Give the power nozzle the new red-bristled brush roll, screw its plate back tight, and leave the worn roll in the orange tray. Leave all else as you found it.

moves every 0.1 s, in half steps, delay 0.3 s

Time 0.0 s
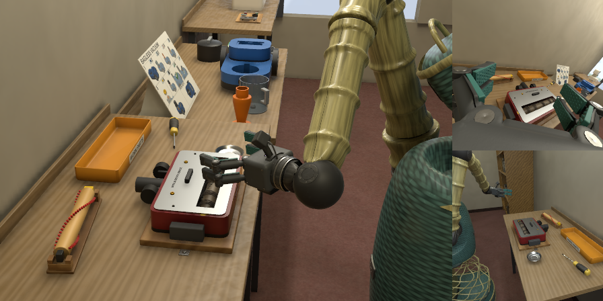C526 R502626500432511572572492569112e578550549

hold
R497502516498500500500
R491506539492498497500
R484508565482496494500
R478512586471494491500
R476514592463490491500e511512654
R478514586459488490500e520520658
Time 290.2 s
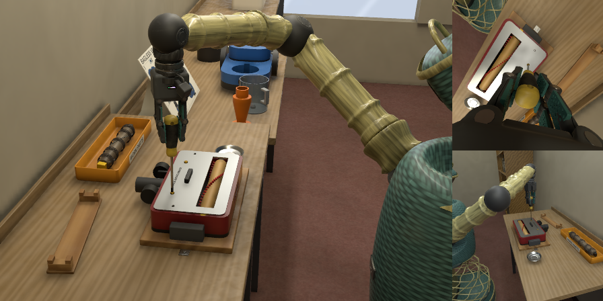C526 R471637549500600500400500497031e552600634

R500504498500608500500
R500504498500608500500
R498504498500608498500
R498504496502608498500
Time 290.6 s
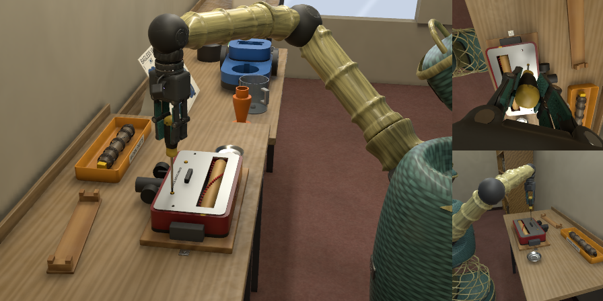C526 R471637548499600500437500578031e557592631

R498504496502608498500
R498504498500610500500
R498504500500610498500
R498504500500608498500
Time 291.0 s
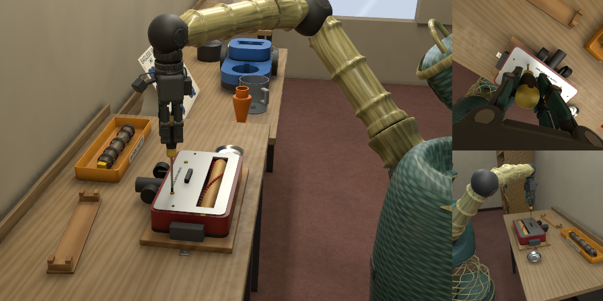C526 R471637548499600500503500600031e562583625

R498504498502608498500
R498504498502608498500
R498506500502608498500e526458452
R498504500502592500500
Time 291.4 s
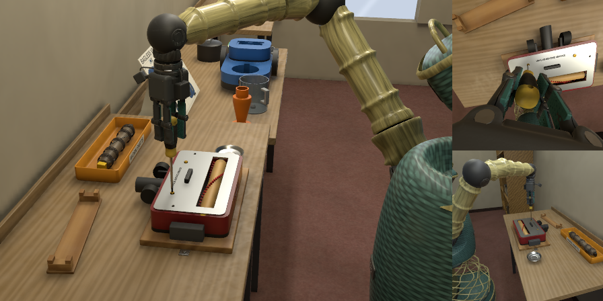C526 R471637548500600499576501565031e568573617

R500504500502548500500
hold
hold
hold
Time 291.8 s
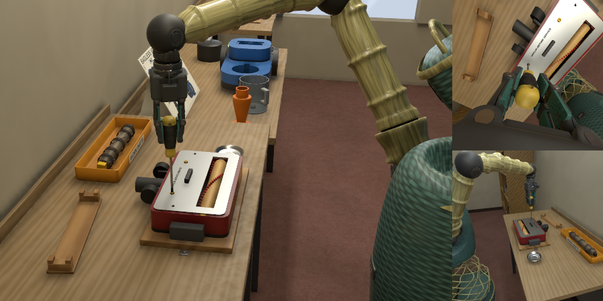C526 R471637548499600500600501510031e573566609

R500496500e494504505
R500488500502494498500e486516519
R500488500500460500500e474534540
R500496498500424500500e472544548
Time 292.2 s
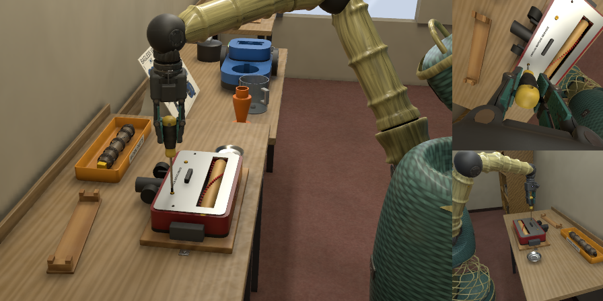C526 R471636548500600500600500509031e573566610

R500500500500404500500
R502498498500392500500
R502498498498386500500
R502500498498386500500
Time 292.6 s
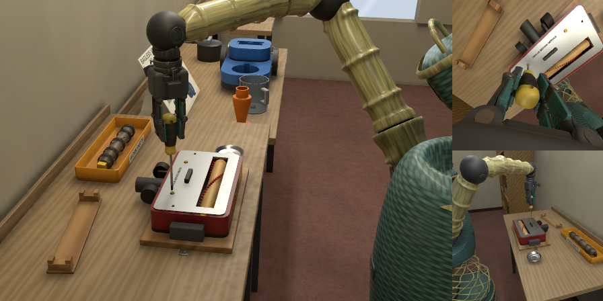C526 R470635548500600501578500563031e567574618

R502500500500394500500e478534524
R502500500500404500500
R504498498500408500500
R502500500500404500500
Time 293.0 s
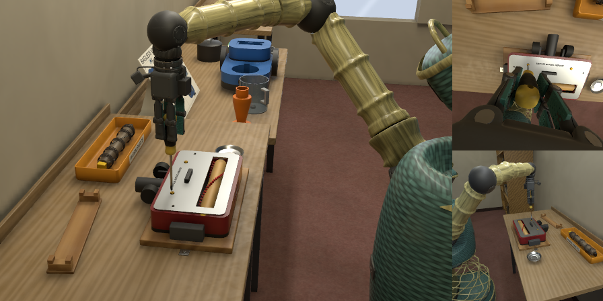C526 R471635548499600500507500600031e562584626

R502500502500396500500
R502500500500392500500
R500500500500392500500
R500500502500392500500
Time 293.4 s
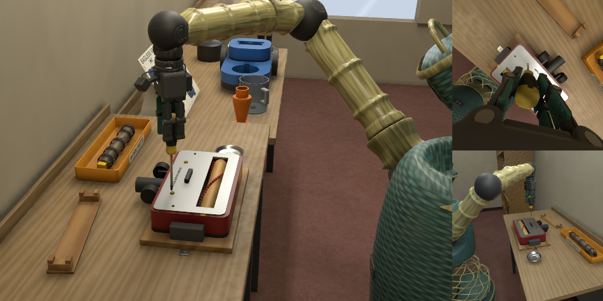C526 R471635548499600500446500584031e557591631

R500500502500392500500
R500500500500392500500
R498500500500392500500
R498500502500390500500
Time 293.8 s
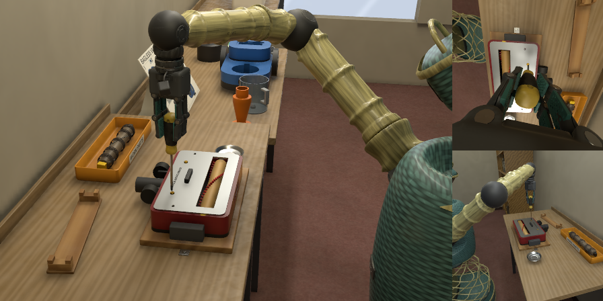C526 R471635549499600500402499518031e552599634

R498500500500390500500
R498500500500392500500
R498498498500396500500
R498500500500396500500
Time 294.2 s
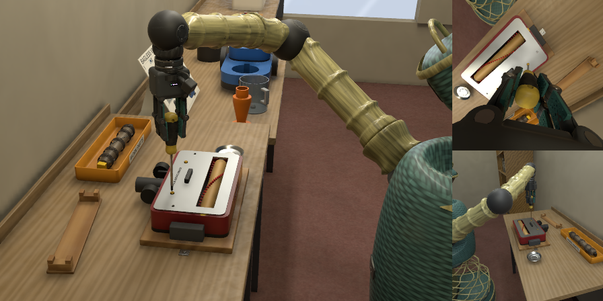C526 R471635549499600500426499432031e548607636

R498502500500396500500
R498504498500406500500
R500510498500444500500e482532502
R502512498502488500500e486528503
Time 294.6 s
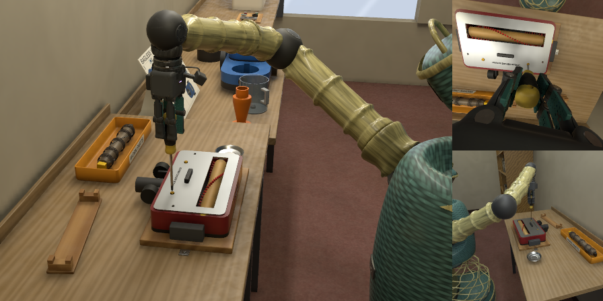C526 R470635549500600500486500401031e543613637

R500508500500528500500
R500504500500558500500
R502504498502584500500
R502504498502600500500
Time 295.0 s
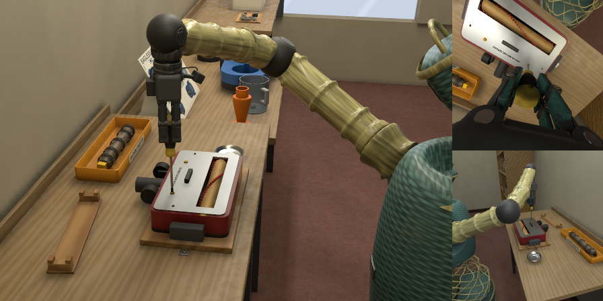C526 R470637549500600500501500400031e541618637

R502504498502608498500e516472497
R502504498500610498500
R502504498500610500500
R502504498500608500500
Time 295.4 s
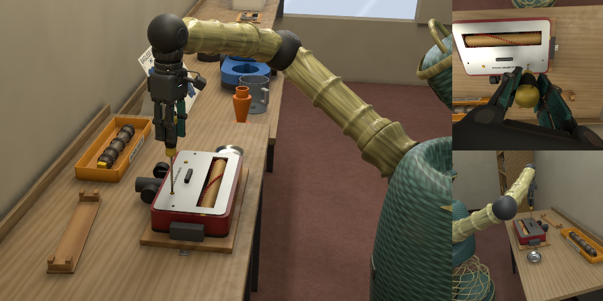C526 R471637549500600500429500430031e545612637

R500504498500608498500
R498504496500608498500e517468489
R500504496502610498500
R500504496502608500500
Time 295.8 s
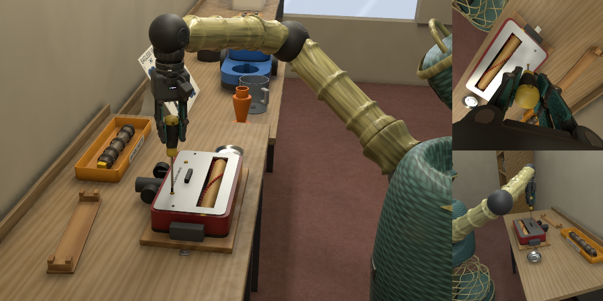C526 R471637549500600500400500504031e549605636

R500504498500608500500
R500504498500608500500e519468488
R498504498500610498500
R498504498502610498500
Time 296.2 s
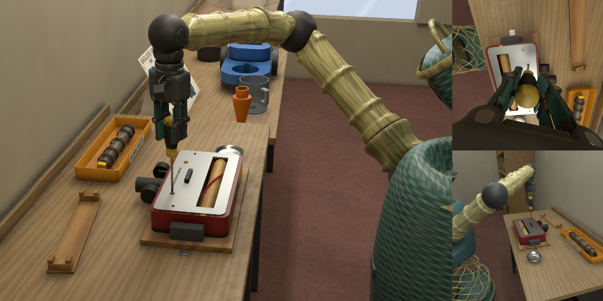C526 R471637548499600500427500568031e554597633

R498504498502608498500
R498504498502608500500
R498504498502610498500
R498504498500610498500
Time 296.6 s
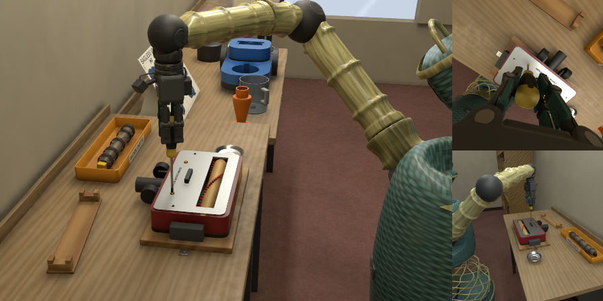C526 R471637548500600500499500600031e559589629

R498506500502608500500e525460470
R498506500502608500500
R498506500500608498500
R498506500502598498500
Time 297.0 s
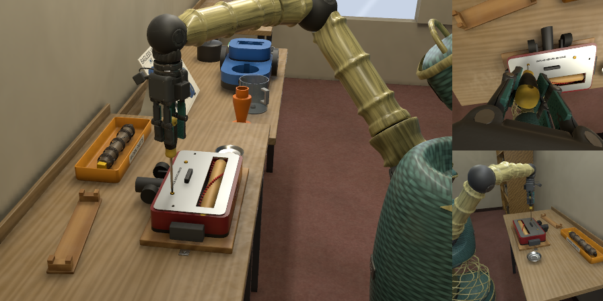C526 R471637548499600500579501561031e564579623

R498506500502560500500
R500506500502520500500
hold
hold
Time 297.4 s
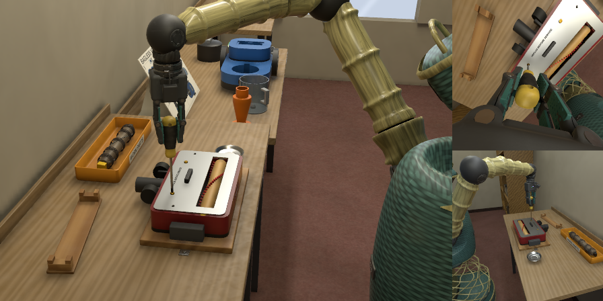C526 R471637548500600500600500509031e569571615

R500496500
R498488500502492500500
R500488498500452500500
R502492496500408500500
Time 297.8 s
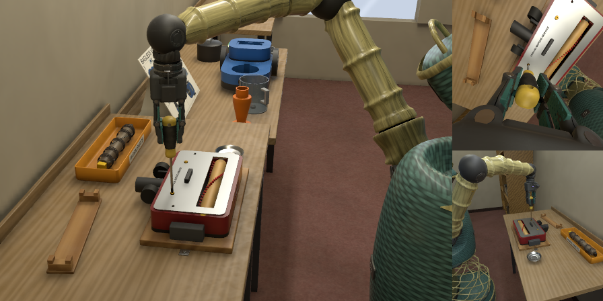C526 R470637548500600500600500509031e569571615

R502500500500390500500
R502500500500386500500
R502498498500386500500
R502500498500386500500
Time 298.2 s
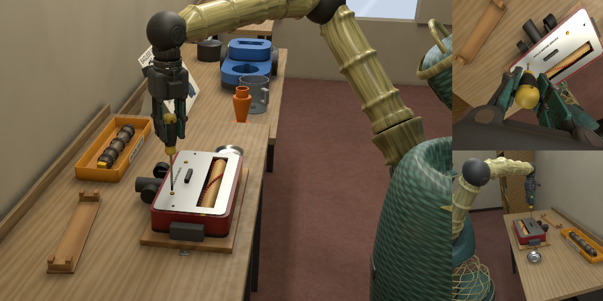C526 R471635548500600500579500561031e565577621

R502502500500388500500
R502500500500390500500
R502498500500392498500
R502500500500392498500e472546522
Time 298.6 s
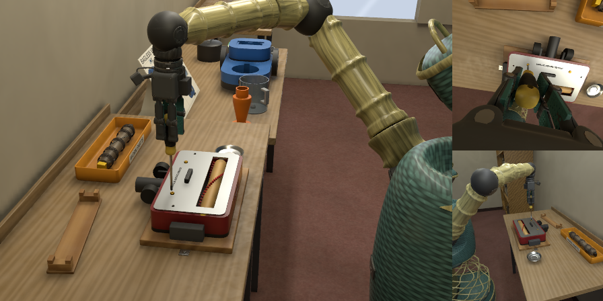C526 R471635548499600501506499600031e559587628

R502500502500392500500
R500500502498392500500
R500498500498390500500
R500500500500390500500
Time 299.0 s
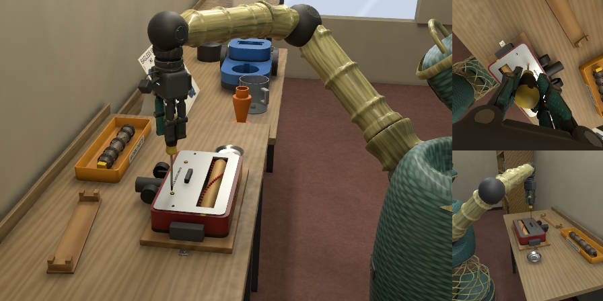C526 R471635548499600501432499573031e554596633

R500500502500390500500
R500500502500392500500
R500500500500394500500
R498500500500396500500
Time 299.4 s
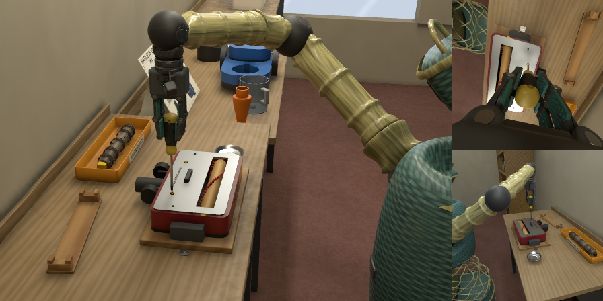C526 R471635548500600500400500499031e549604635

R498500500500398500500e476536504
R498500500500396500500
R498500500500396500500
R498502498500398500500
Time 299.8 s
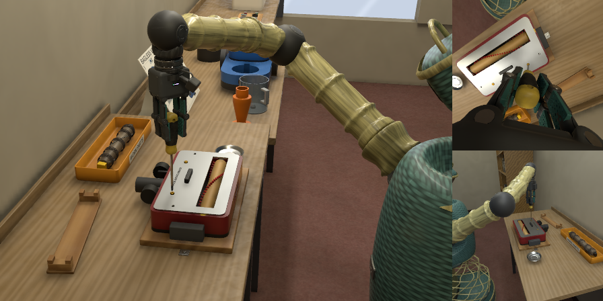C526 R471635549500600500438500422031e545611637

R498504498500402502500
R498510498500434500500
R500514498e502502502
R500512498e506494503
